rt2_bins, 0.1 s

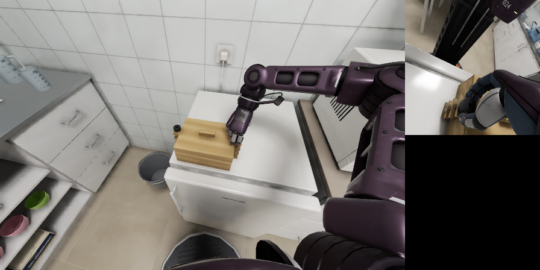R 424 -196 113, 11 -10 -99, -72 67 -15, 26, tips 13 18 104, 20 56 105, 5 56 106, -8 34 55, -18 33 50. Base. Camera 127 -15 514, 63 -11 -77, -17 -99 0

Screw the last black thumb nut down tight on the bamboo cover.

0 128 128 128 128 128 128 182 128 131 128 128 128 128 128 126 128 128 128 128 128 128 128 128 128 128
